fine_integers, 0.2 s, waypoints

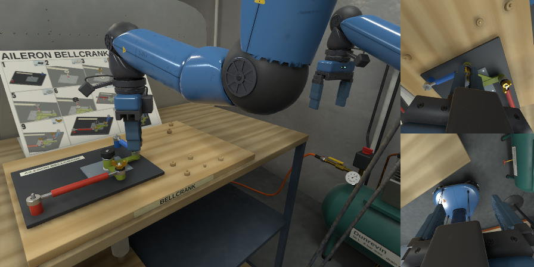R 417 -195 132, 0 0 -100, 0 -100 0, 94. L 429 373 74, 0 0 -100, -96 29 0, 13. Camera -108 415 308, 87 -33 -37, -35 -94 2
41727,-19524,13162,-31410,14,-5,9400,42907,37258,7406,-18761,25157,35,1276

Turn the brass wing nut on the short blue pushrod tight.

41770,-19434,13141,-31410,137,-1,9400,42902,37244,7459,-9990,29786,37,0
